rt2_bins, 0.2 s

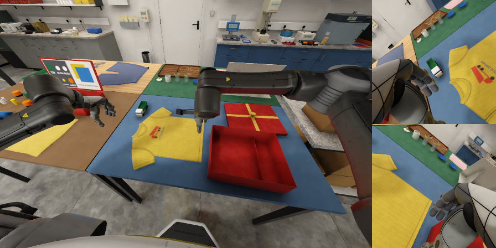R 543 12 199, 0 0 -100, 100 0 0, 50, tips 13 19 134, 25 84 135, 6 86 135, -11 86 131. L 493 437 229, -1 0 -100, -100 0 1, 55, tips 13 -15 134, 25 -86 136, 6 -86 135, -11 -87 131. Base. Head 9 46. Camera 135 15 626, 69 10 -72, 15 -99 0

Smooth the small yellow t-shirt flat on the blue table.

0 126 128 105 128 128 128 128 129 128 128 128 128 128 128 128 128 128 128 128 135 117 102 128 128 128 126 128 128 128 128 128 128 128 128 128 128 128 128 128 128 128 128 128
